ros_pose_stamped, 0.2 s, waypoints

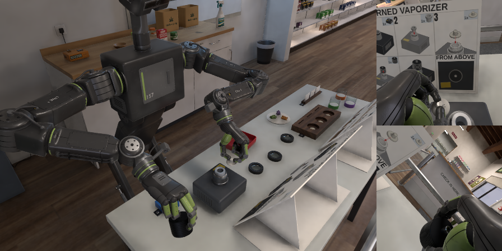R 541 -298 168, 44 -13 -89, 89 18 42, 46, tips 15 15 124, 24 75 126, 7 77 126, -10 43 56, -22 42 51. L 475 -5 138, 17 -47 -87, -94 -33 0, 0, tips 18 -35 106, 18 -57 108, 6 -44 64, -9 -41 58, -21 -41 52. Base. Camera 871 -567 734, -61 57 -55, 70 72 -3
right_pose: {position: {x: 0.5412, y: -0.2976, z: 0.1678}, orientation: {x: 0.632, y: 0.738, z: 0.098, w: 0.214}}
right_gripper: {position: 0.0457}
right_thumb: {thumb_x: 0.0150, thumb_y: 0.0152, thumb_z: 0.1242}
right_index: {index_x: 0.0236, index_y: 0.0749, index_z: 0.1256}
right_middle: {middle_x: 0.0071, middle_y: 0.0768, middle_z: 0.1258}
right_ring: {ring_x: -0.0101, ring_y: 0.0428, ring_z: 0.0557}
right_little: {little_x: -0.0219, little_y: 0.0419, little_z: 0.0509}
left_pose: {position: {x: 0.4752, y: -0.0054, z: 0.1380}, orientation: {x: 0.789, y: -0.558, z: 0.212, w: 0.148}}
left_gripper: {position: 0.0003}
left_thumb: {thumb_x: 0.0176, thumb_y: -0.0349, thumb_z: 0.1064}
left_index: {index_x: 0.0184, index_y: -0.0568, index_z: 0.1081}
left_middle: {middle_x: 0.0064, middle_y: -0.0436, middle_z: 0.0642}
left_ring: {ring_x: -0.0094, ring_y: -0.0408, ring_z: 0.0576}
left_little: {little_x: -0.0213, little_y: -0.0407, little_z: 0.0522}
base: {forward: 0.0000, left: 0.0000, turn_left: 0.000}

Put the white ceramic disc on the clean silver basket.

right_pose: {position: {x: 0.5411, y: -0.2980, z: 0.1681}, orientation: {x: 0.632, y: 0.738, z: 0.098, w: 0.214}}
right_gripper: {position: 0.0305}
right_thumb: {thumb_x: 0.0173, thumb_y: 0.0431, thumb_z: 0.1182}
right_index: {index_x: 0.0223, index_y: 0.0638, index_z: 0.1236}
right_middle: {middle_x: 0.0067, middle_y: 0.0619, middle_z: 0.1217}
right_ring: {ring_x: -0.0102, ring_y: 0.0426, ring_z: 0.0558}
right_little: {little_x: -0.0215, little_y: 0.0419, little_z: 0.0509}
left_pose: {position: {x: 0.4620, y: -0.0212, z: 0.1391}, orientation: {x: 0.789, y: -0.558, z: 0.211, w: 0.147}}
left_gripper: {position: 0.0000}
left_thumb: {thumb_x: 0.0186, thumb_y: -0.0426, thumb_z: 0.1028}
left_index: {index_x: 0.0204, index_y: -0.0488, index_z: 0.1031}
left_middle: {middle_x: 0.0064, middle_y: -0.0441, middle_z: 0.0632}
left_ring: {ring_x: -0.0104, ring_y: -0.0417, ring_z: 0.0567}
left_little: {little_x: -0.0212, little_y: -0.0412, little_z: 0.0516}
base: {forward: 0.0001, left: -0.0001, turn_left: 0.000}
